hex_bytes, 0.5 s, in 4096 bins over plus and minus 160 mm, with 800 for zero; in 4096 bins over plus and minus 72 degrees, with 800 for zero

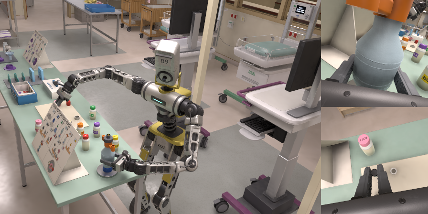R -582 994 1778, -51 79 -34, -57 0 82, 13. L -190 1065 1385, -89 9 45, 45 0 89, 70. Base. Camera 1159, 5 46 88, 100 -10 0

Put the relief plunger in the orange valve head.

99633D4658D57FF6F1FEE800800800800800800738800800800
